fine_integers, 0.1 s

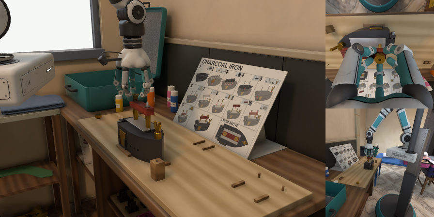R 405 202 191, 0 -1 -100, 50 86 0, 37, tips 0 -26 146, 25 -8 147, 16 22 146, -16 21 146, -24 -8 146. Base. Camera 398 -746 428, 10 95 -29, 99 -10 -1
40487,20174,19064,8183,30280,-97,3661,0,-2599,14640,2488,-771,14659,1591,2161,14610,-1565,2088,14642,-2438,-793,14646,0,0,0

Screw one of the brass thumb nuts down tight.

40574,20175,19073,1298,31336,-93,3652,0,-2595,14644,2553,-769,14654,1611,2162,14631,-1568,2081,14647,-2447,-804,14643,7,-5,0
